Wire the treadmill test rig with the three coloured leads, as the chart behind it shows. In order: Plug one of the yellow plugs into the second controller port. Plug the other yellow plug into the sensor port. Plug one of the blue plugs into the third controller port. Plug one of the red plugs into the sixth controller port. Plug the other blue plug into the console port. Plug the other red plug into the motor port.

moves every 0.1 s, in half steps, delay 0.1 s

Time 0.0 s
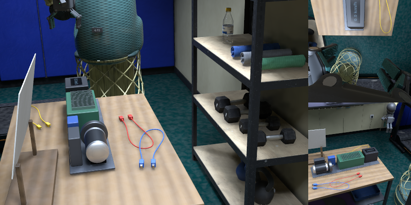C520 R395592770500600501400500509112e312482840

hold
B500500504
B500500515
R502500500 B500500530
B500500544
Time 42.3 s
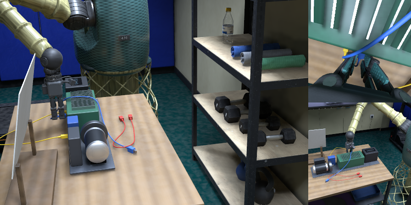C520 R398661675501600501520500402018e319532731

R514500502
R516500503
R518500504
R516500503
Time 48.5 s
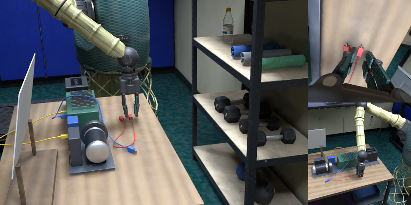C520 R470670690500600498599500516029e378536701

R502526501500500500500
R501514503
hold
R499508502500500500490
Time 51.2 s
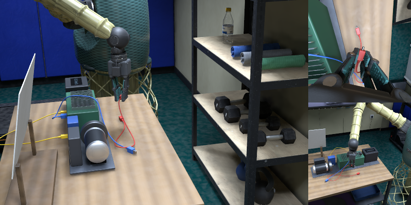C520 R461638668500600500596500470015e363523711

R430464449499528502500
R416482448500530500500
R407490450500530500500
R406494453502530501500e443510520
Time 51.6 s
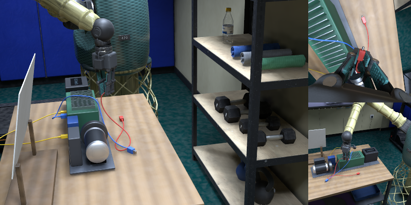C520 R445631657500600500587500450015e351522715

R405496455499530502500e443514520
R402500458499530502500
R401506469499528502500
R400512479500528500500
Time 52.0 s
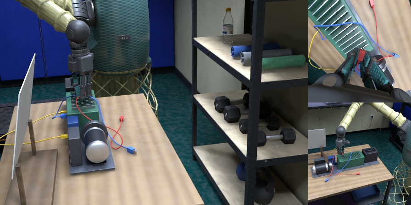C520 R424631647500600500573500432015e339525720

R398518484500530500500e439518527
R397522488501530503500e442524526
R405532489501528503500
R418542487499528502500
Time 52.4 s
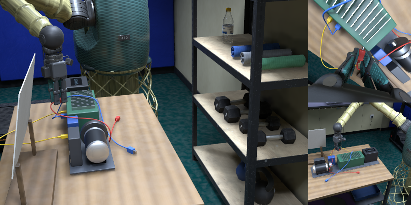C520 R402636644500600501556501417015e327530725

R445562489499530502500
R469580492500530500500e499530485
R495582494500530500500e512528476
R511570497500528500500e523518474
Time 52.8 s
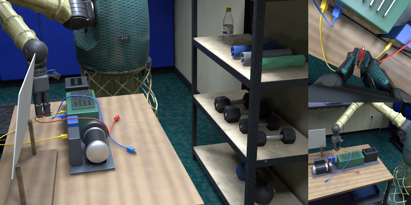C520 R391650642500600502537502407015e326536723

R525550502498524499500e529508476
R530532505498520499490e525504481
R522514505e516502488
R510504501500504500500e506502495
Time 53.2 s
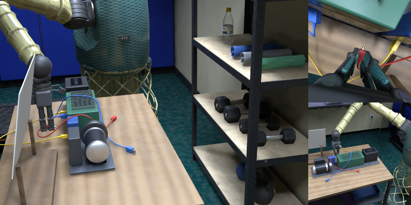C520 R396660642500600501520501402015e331537718

hold
hold
hold
hold
hold
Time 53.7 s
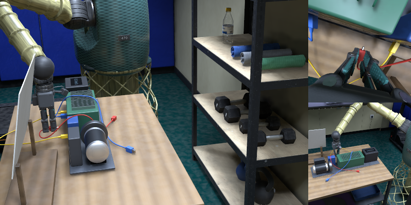C520 R396661642500600501520501402015e331537718

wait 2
R509502505
R517502512
R528504517
R534504519498502499500
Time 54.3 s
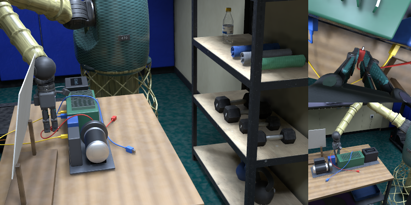C520 R399661643500600501519501402015e333536718

R531504514
R523500507
R518498504
R516498503
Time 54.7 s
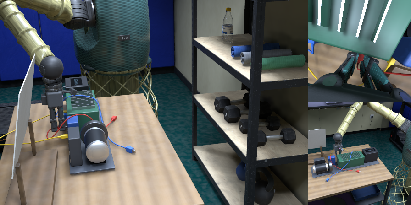C520 R404662646500600501519501402015e336535716

R514498502
hold
hold
R512498502
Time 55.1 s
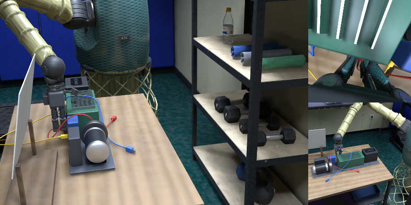C520 R405662646500600501518501402015e337535716

hold
R516498503
R516498503
R516498503
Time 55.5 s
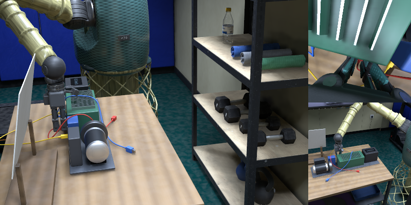C520 R406662646500600501519501402015e338534716

R514498502
hold
hold
R510498503
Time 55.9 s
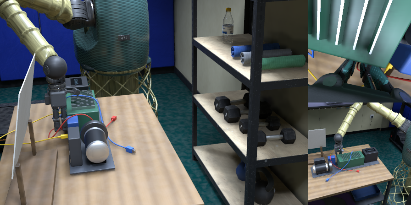C520 R406662646499600501519501402015e339534715

R506498502
R502498501e489508503
R500498500e489508503
R500498500e493504502
Re496502501
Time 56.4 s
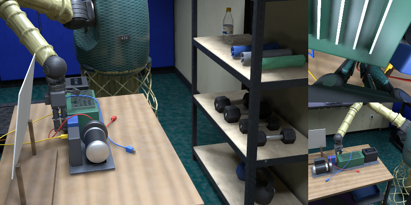C520 R406662646500600501519501402015e337535716

hold
hold
R500498500500500500510
hold
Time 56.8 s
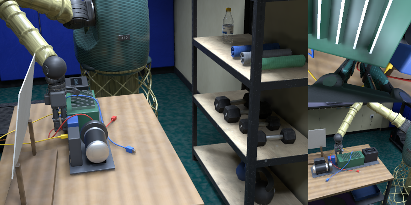C520 R406662646500600501519501402015e337535716

hold
hold
hold
hold
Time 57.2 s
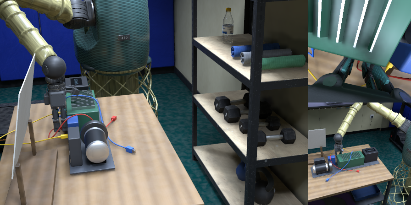C520 R406662646500600501519501402025e337535716

R500490500
R496480501
R491458501498504499500
R486434504496508501500e475470532
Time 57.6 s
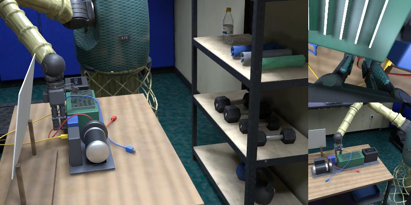C520 R405658646500600500518500402025e335533718

R489410507494514500500e472458542
R498398508492520499500e477450545
R519400506490522499500e497444537
R539410504489522501500e519442525
